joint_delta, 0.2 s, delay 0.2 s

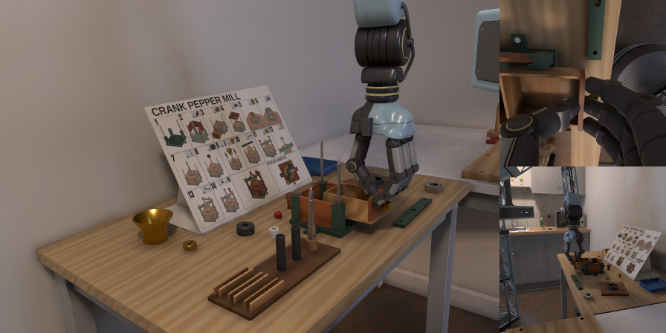R joints -47 50 -24 125 68 20 97, 505 224 914, -1 0 -100, -68 -74 1, 2, tips 0 -15 175, 30 10 177, 0 10 177, -30 10 177. Torso joints 692. Base. Camera -302 478 1212, 96 0 -28, -2 -100 -6

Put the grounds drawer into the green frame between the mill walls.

R485538493446488519541498t500517492i500492497m500492497r500492497 B500500500
